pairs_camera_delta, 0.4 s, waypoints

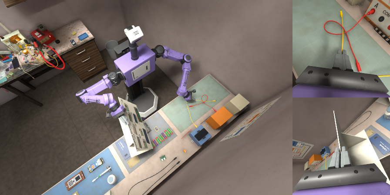R -137 175 1003, 58 78 24, -80 48 37, 7. L 483 23 1439, 74 38 56, -15 90 -42, 3. Base. Camera 1363, -5 -43 -90

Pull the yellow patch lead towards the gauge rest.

R: position x=+0 y=-1 z=-1 rotation rx=+0.0 ry=+0.2 rz=-0.1 grip=-7 | L: position x=-175 y=+4 z=-38 rotation rx=+0.0 ry=+0.4 rz=+0.7 grip=-2 | base forward=+0 left=+0 turn_left=+0.0
